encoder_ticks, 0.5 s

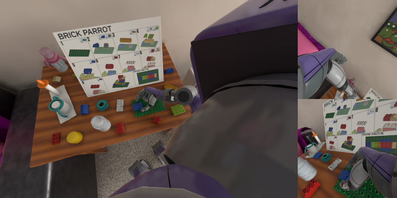R joints -18 17 6 127 56 -42 18, 294 -134 41, 10 76 -64, 98 -20 -8, 28, tips 15 17 124, 15 78 125, 7 43 67, -10 41 60. L joints 23 54 48 124 90 -75 65, 418 336 465, 40 -83 -39, -90 -43 -4, 96, tips 15 12 123, 21 -106 124, 4 -106 125, -13 -107 122. Torso joints 466. Base. Head -40 66. Camera 115 -38 551, 31 -26 -91, -64 -77 0
1840,2243,2119,3488,2685,1569,2249,28,15,17,124,15,78,125,7,43,67,-10,41,60,2305,2660,2592,3459,3071,1200,2788,96,15,12,123,21,-106,124,4,-106,125,-13,-107,122,466,0,0,2048,1594,2799

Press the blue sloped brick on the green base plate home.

1863,2188,2075,3594,2371,1464,2368,26,15,18,124,16,75,125,6,43,73,-10,40,65,2306,2662,2593,3459,3072,1199,2790,96,15,12,123,21,-106,124,4,-106,125,-13,-107,122,465,0,0,2048,1595,2799
